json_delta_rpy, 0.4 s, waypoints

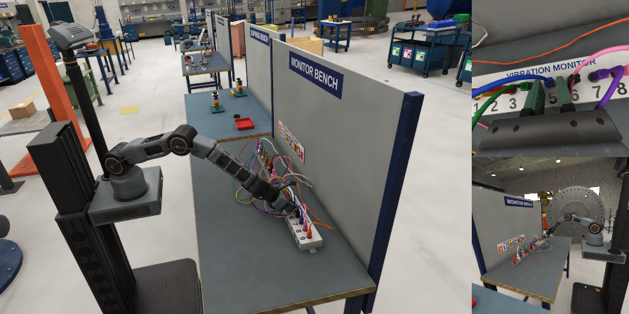R 725 -232 64, 71 -2 -70, -1 -100 1, 24. Base. Camera 387 -1137 853, 12 86 -49, 98 -18 -8

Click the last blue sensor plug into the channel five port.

{"arm": {"position": {"x": -24.9, "y": 0.4, "z": 20.0}, "rotation": {"roll": 0.1, "pitch": 0.1, "yaw": 0.0}}, "base": {"forward": 0.2, "left": 0.0, "turn_left": 0.0}}
